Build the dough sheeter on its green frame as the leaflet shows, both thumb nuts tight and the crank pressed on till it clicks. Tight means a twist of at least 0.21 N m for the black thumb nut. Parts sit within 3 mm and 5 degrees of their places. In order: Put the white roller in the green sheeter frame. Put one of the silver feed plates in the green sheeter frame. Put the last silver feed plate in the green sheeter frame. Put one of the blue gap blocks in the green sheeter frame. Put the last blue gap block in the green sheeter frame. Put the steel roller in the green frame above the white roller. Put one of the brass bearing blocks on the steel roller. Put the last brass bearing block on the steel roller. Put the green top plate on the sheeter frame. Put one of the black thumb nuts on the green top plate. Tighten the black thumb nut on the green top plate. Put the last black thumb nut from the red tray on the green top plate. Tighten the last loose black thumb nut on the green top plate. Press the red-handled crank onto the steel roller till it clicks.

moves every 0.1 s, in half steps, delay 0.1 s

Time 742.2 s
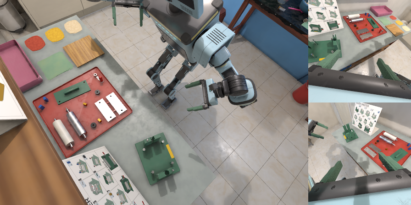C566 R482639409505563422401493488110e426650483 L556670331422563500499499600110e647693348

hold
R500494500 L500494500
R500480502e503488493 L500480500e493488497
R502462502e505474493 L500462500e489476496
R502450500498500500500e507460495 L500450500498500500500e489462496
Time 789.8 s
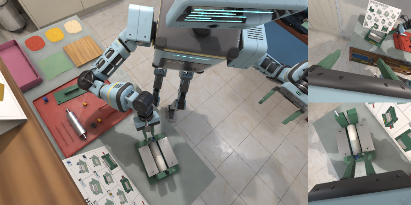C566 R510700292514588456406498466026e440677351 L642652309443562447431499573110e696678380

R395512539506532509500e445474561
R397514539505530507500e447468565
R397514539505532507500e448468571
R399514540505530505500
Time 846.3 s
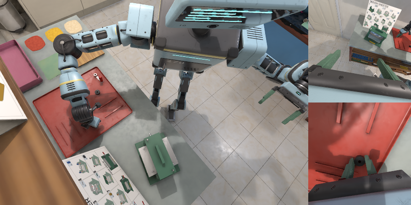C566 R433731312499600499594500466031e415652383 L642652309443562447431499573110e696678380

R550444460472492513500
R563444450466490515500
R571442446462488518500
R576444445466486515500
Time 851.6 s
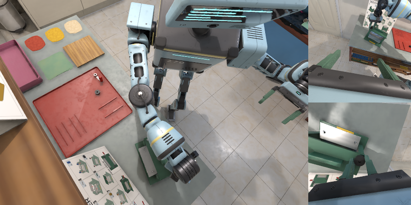C566 R541702251499600499570500428031e503649318 L642652309443562447431499573110e696678380

R498502498498614500500
R498502498500612500500
R498502500500610500500
R498502500498612500500
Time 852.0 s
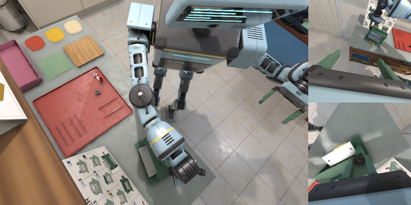C566 R541702251500600500503500400031e503649318 L642652309443562447431499573110e696678380

R498502500498612500500
R498502500500612500500
R498502500500612500500
R498502500500612500500
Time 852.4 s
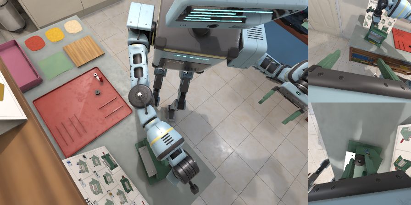C566 R541702251500600500421500439031e503650318 L642652309443562447431499573110e696678380

R498502500500612500500
R498502502500612500500e496512501
R498502502500612500500
R498500502500612500500
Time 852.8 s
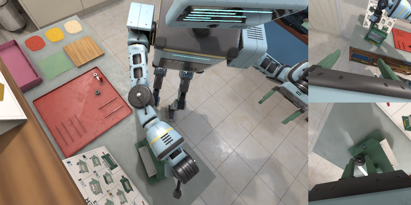C566 R541702251501600499400501508031e502651319 L642652309443562447431499573110e696678380

R498500502500612500500
R498500502500612500500
R500500502500610500500
R500500500500610500500
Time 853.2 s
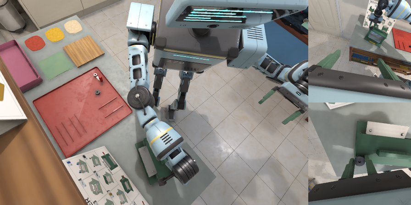C566 R541702251500600499448501585031e502652319 L642652309443562447431499573110e696678380

R500500500500612500500
R500500500500612500500
R500500500500604498500
R500500500500566500500
